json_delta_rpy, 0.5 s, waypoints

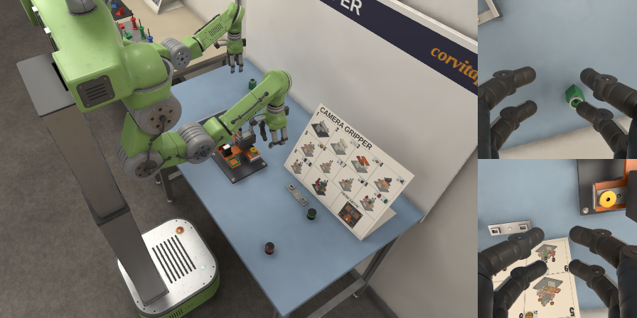R 468 -200 223, 0 0 -100, 11 99 0, 22, tips 18 -19 147, 18 19 146, -18 19 146, -18 -19 146. L 628 298 172, 0 0 -100, 38 92 0, 40, tips 19 28 146, 18 -28 147, -18 -28 146, -18 28 146. Base. Camera -107 -884 1174, 34 54 -77, 84 -55 -1

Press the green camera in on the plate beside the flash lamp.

{"right": {"position": {"x": 2.5, "y": 0.4, "z": -1.2}, "rotation": {"roll": 0.0, "pitch": 0.3, "yaw": 0.0}, "index": {"index_x": 0.0, "index_y": 0.5, "index_z": 0.8}, "middle": {"middle_x": 0.0, "middle_y": 0.7, "middle_z": 0.2}, "ring": {"ring_x": 0.0, "ring_y": -1.1, "ring_z": 0.2}}, "left": {"position": {"x": 2.9, "y": 0.4, "z": -1.8}, "rotation": {"roll": 0.0, "pitch": 0.2, "yaw": 0.0}, "thumb": {"thumb_x": 0.0, "thumb_y": -0.1, "thumb_z": -0.2}, "index": {"index_x": 0.0, "index_y": -0.5, "index_z": -0.7}, "middle": {"middle_x": 0.0, "middle_y": 0.4, "middle_z": -0.1}, "ring": {"ring_x": 0.0, "ring_y": 0.1, "ring_z": -0.1}}, "base": {"forward": 85.8, "left": 4.7, "turn_left": -0.1}}
